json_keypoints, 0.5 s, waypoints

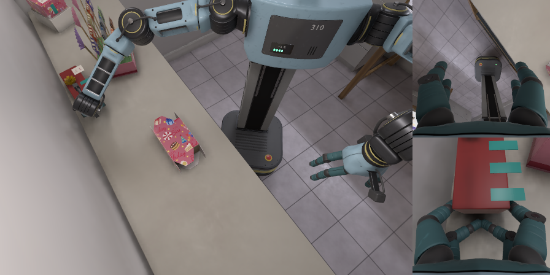R 254 -767 879, -43 -47 -77, -72 70 -2, 73, tips 19 -44 130, 19 44 131, -19 5 123, -19 -6 123. L 509 113 1120, 0 0 -100, 0 -100 0, 112, tips 19 66 131, 19 -66 131, -19 -66 131, -19 66 131. Base. Camera 718 -192 1680, -43 -8 -90, -14 99 -2
{"right": {"points": [305.9, -711.0, 971.6, 287.0, -799.8, 880.5, 220.8, -735.1, 878.3], "thumb": [18.8, -44.3, 130.3], "index": [18.6, 44.4, 131.1], "middle": [-18.6, 4.8, 122.6], "ring": [-18.6, -5.6, 122.9]}, "left": {"points": [509.4, 113.3, 1239.7, 509.1, 47.6, 1119.5, 509.1, 179.3, 1119.8], "thumb": [18.6, 66.1, 131.0], "index": [18.6, -66.1, 131.0], "middle": [-18.6, -66.1, 131.0], "ring": [-18.6, 66.1, 131.0]}, "base": [0.0, 0.0, 0.000]}

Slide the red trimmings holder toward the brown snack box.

{"right": {"points": [311.3, -704.6, 973.7, 286.6, -788.1, 882.5, 231.5, -733.3, 880.3], "thumb": [18.6, -14.4, 126.3], "index": [18.6, 2.6, 121.1], "middle": [-18.6, 4.3, 123.9], "ring": [-18.6, -5.4, 124.2]}, "left": {"points": [509.5, 113.5, 1239.7, 509.2, 47.8, 1119.6, 509.2, 179.5, 1119.8]}, "base": [-0.1, 0.1, 0.000]}
